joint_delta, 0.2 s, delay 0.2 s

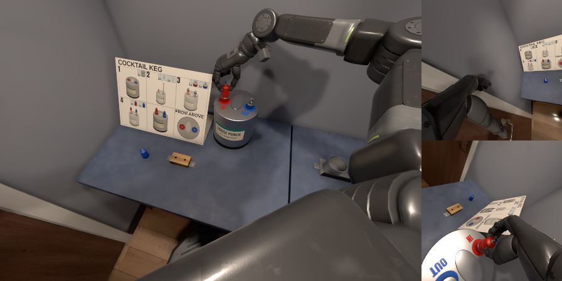R joints 101 57 -109 81 126 -55 -52, 521 -289 252, 0 0 -100, 44 90 0, 17, tips 15 29 124, 24 62 125, 6 61 125, -10 43 56, -22 42 51. L joints 9 127 29 99 122 -82 24, 345 352 612, 0 0 -100, -100 0 0, 96, tips 15 12 123, 21 -106 124, 4 -106 125, -13 -107 122, -28 -104 102. Torso joints 378. Base. Head -23 54. Camera 59 -30 660, 53 -23 -82, -40 -92 0

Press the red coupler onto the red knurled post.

R499499503498502497496503t500498500i500501500m500502500r500500500l501500500 L500499499501499500500500 B500500500
